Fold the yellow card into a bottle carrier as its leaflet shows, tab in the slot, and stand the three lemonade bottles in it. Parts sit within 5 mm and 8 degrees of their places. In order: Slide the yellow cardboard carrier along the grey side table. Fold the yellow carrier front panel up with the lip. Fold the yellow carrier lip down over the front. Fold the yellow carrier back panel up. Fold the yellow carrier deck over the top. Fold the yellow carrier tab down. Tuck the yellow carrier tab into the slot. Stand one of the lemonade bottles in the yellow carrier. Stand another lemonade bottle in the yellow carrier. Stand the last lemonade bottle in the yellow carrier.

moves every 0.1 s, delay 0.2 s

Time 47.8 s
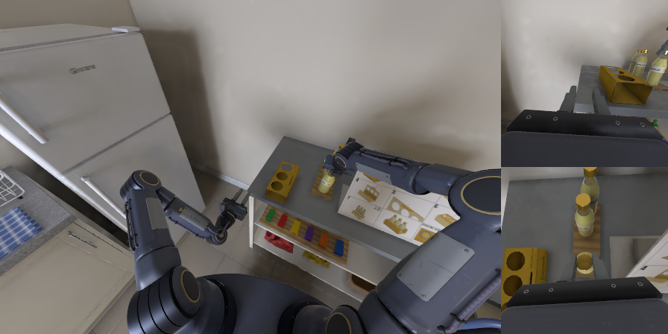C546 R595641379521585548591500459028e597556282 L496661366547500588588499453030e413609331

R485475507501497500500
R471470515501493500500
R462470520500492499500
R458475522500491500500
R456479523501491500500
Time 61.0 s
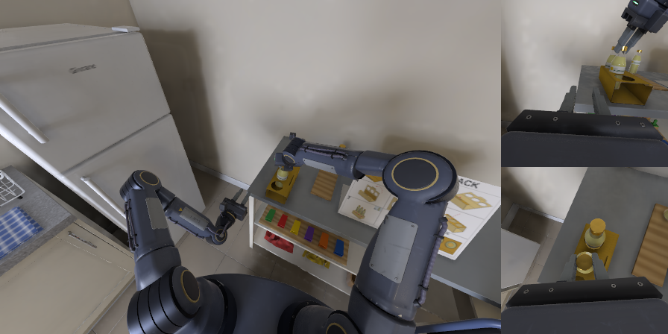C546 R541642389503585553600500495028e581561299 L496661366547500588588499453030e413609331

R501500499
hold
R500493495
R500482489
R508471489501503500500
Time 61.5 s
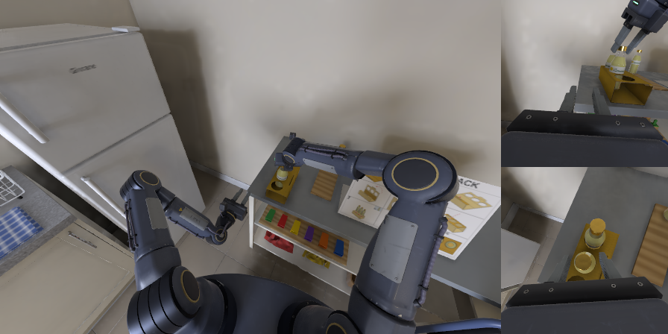C546 R542642389503585553600500495056e581561299 L496661366547500588588499453030e413609331

R524467496503508499500
R540473506506513498500
R553487517509518497500
R558498524510520497500
R561502526511521496500
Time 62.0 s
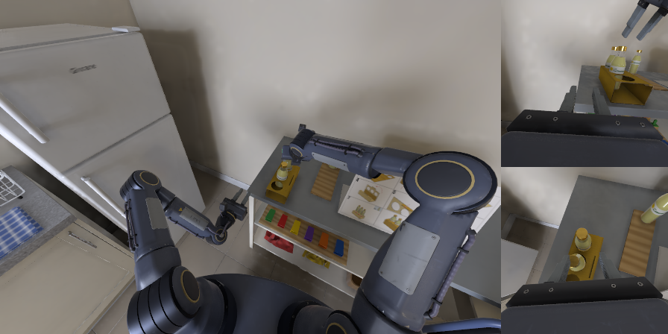C546 R551629388510582556599499484056e583554291 L496661366547500588588499453030e413609331

R561503525511520495500e499512515
R561502524510520494500
R561503524510520494500
R559503524510519494500
R560503522509517494500
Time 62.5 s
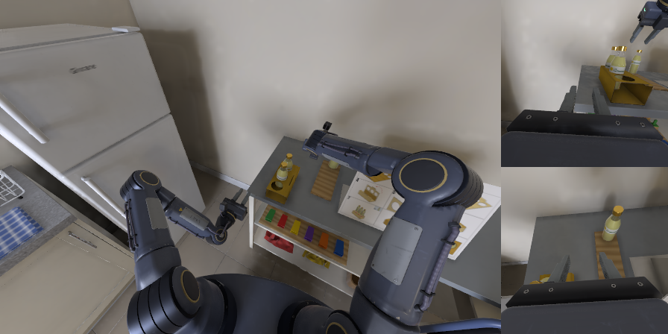C546 R583630401539569561586498448056e582559296 L496661366547500588588499453030e413609331

R559503520507515495500
R548503515505511497500
R523501507
hold
R499499499500500499500
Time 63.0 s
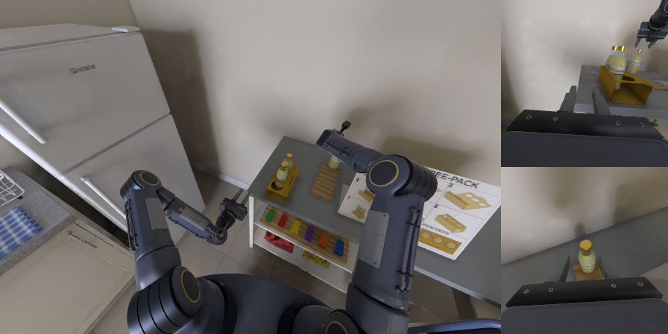C546 R614632413561557555567500425056e582571306 L496661366547500588588499453030e413609331

hold
hold
hold
hold
R499499499
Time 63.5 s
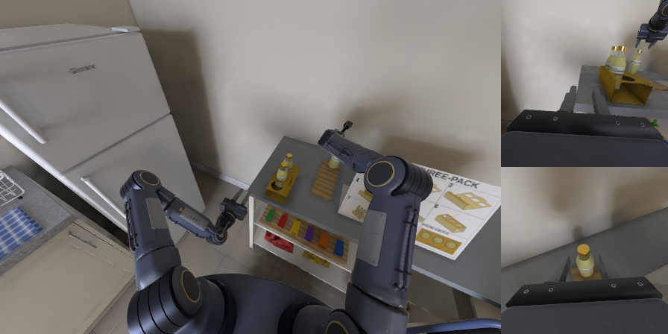C546 R615632413562556555566500425056e582572307 L496661366547500588588499453030e413609331

hold
R499499499
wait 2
R508507506
R516514513
R519517515
R516513512
R510508508
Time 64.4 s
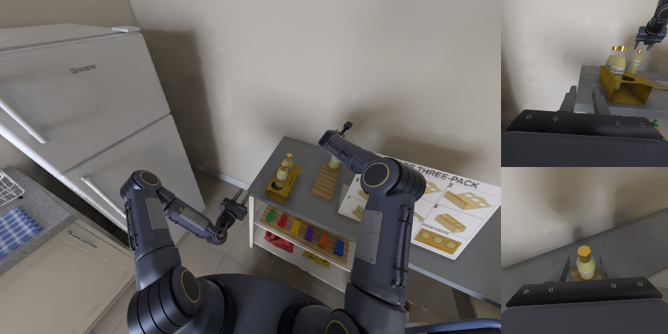C546 R618635416562556555566500425056e582576310 L496661366547500588588499453030e413609331

R506504503
R503501501
hold
hold
R499499498500500500460
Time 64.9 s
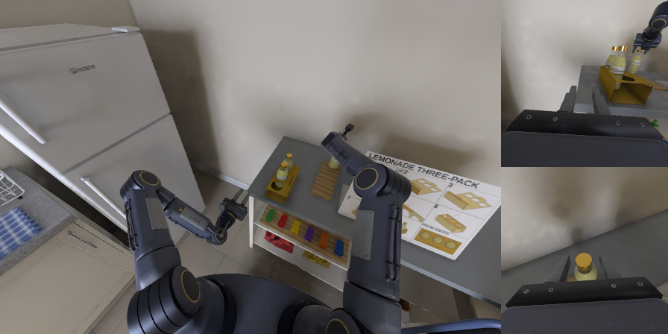C546 R623640421562556555566500425056e583584313 L496661366547500588588499453030e413609331

R499499498500500500460
R500499499501500500460
R500499499501500500460
R500499498500500500463
hold
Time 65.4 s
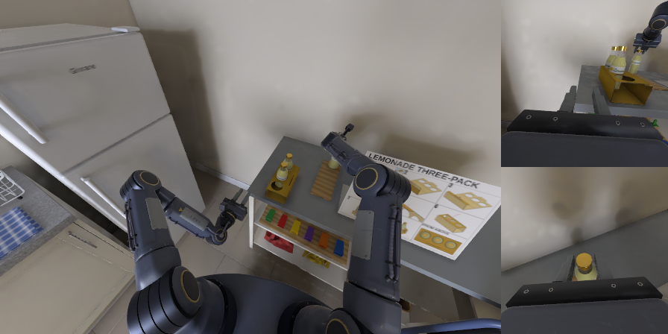C546 R623640421562556555566500425030e583584313 L496661366547500588588499453030e413609331

hold
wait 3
R500492499
R497485498
R480477492500496500500e500480490
R460474485501492500500e498465482
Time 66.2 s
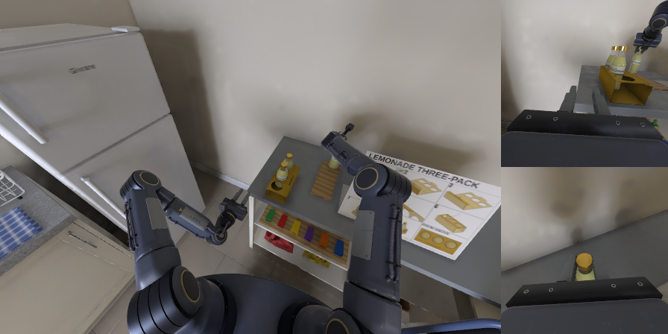C546 R623638421562556555566500425028e583584313 L496661366547500588588499453030e412609331

R450477475501490500500
R448484467500488500500
R450489463500487500500
R450489461500487500500
R450489460500486500500
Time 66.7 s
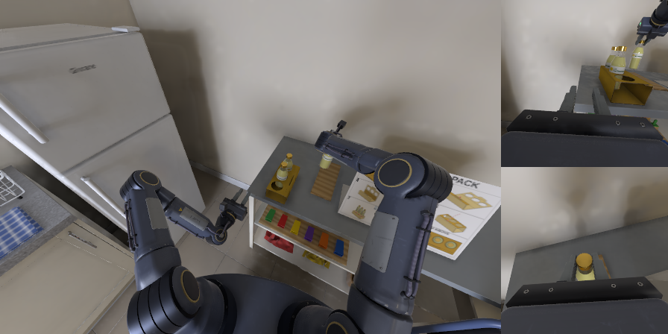C546 R601628409552556565578500437028e582565302 L496661366547500588588499453030e413609331

R450489461500486500500
R450489461500485500500e501478470
R450489460500485500500
R449488460500484500500
R447489462500483500500
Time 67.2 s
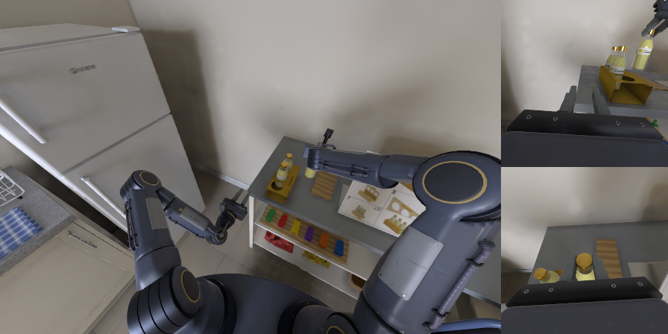C546 R574623389533556576592500460028e580549285 L496661366547500588588499453030e413609331

R444490464500481500500
R444493471500481500500
R448499489500483500500
R456505506500486501500
R468507512500491501500
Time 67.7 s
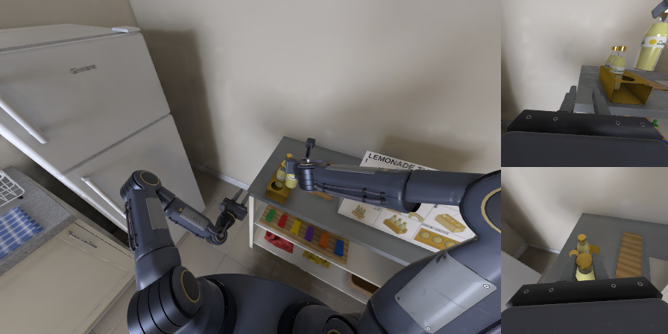C546 R546619372507556583600500491028e579541271 L496661366547500588588499453030e413609332

R482505507
R492502501
hold
hold
hold
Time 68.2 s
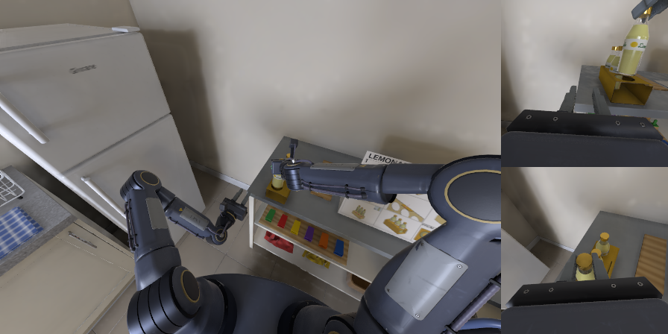C546 R533622376498556583600500502028e576544278 L496661366547500588588499453030e413609331

R500498499
R500499499
R500500498
R500503498
R500508498
R500515498
R500525498
